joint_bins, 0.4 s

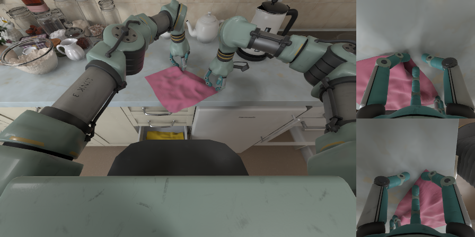R joints 85 34 -87 92 119 -110 -42, 540 -179 925, 3 -3 -100, -72 69 -4, 29, tips 0 -23 147, 19 11 146, -19 11 146. L joints 91 -9 -110 24 -95 86 -35, 681 -20 926, 13 -12 -98, 74 -65 17, 29, tips 0 23 147, 20 -10 146, -19 -10 146. Torso joints 368. Base. Head 0 60. Camera 93 -1 1385, 50 0 -87, 0 -100 0

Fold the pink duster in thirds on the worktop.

129 128 128 128 129 128 128 57 128 128 128 129 129 129 127 129 128 132 133 123 146 126 136 142 56 128 128 128 128 128 128 127 128 128 128 128 128 128 128 128
